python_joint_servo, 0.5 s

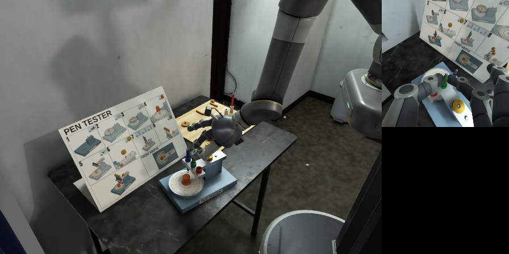R joints -41 47 -16 133 21 -50 116, 582 186 170, 72 13 -68, 21 -98 3, 4, tips 0 -15 175, 30 95 176, 0 12 178, -30 105 172. Torso joints 872. Base. Camera 368 853 745, 27 -78 -57, -95 -32 -1
arm.servo_j([-0.718, 0.823, -0.284, 2.314, 0.374, -0.865, 2.027])
arm.gripper.move(0.004)
arm.move_thumb(0.000, -0.015, 0.175)
arm.move_index(0.030, 0.095, 0.176)
arm.move_middle(0.000, 0.012, 0.178)
arm.move_ring(-0.030, 0.105, 0.172)
torso.move(0.872)
base.move(0.000, 0.000, 0.000)

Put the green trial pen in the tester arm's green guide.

arm.servo_j([-0.700, 0.918, -0.259, 2.273, 0.405, -0.931, 2.057])
arm.gripper.move(0.000)
arm.move_thumb(0.000, -0.005, 0.172)
arm.move_index(0.030, 0.095, 0.177)
arm.move_middle(0.000, -0.005, 0.170)
arm.move_ring(-0.030, 0.109, 0.170)
